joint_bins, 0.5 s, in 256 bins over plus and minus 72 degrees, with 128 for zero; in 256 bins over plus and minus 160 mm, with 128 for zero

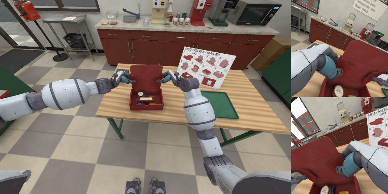R joints 26 18 -9 108 40 -57 49, 720 -98 181, 20 79 -58, 97 -25 0, 3, tips 21 45 151, 29 66 154, 6 71 153. L joints 71 55 -84 109 12 -26 130, 714 93 179, 22 -79 -57, -96 -27 0, 3, tips 21 -49 151, 30 -69 153, 6 -74 153. Torso joints 543. Base. Head 0 52. Camera 137 0 715, 62 0 -79, 0 -100 0

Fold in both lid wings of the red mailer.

128 129 129 128 130 128 127 12 126 107 136 128 145 135 128 135 131 128 128 128 128 128 128 128 0 129 123 126 128 132 127 128 131 128 128 128 128 128 128 128
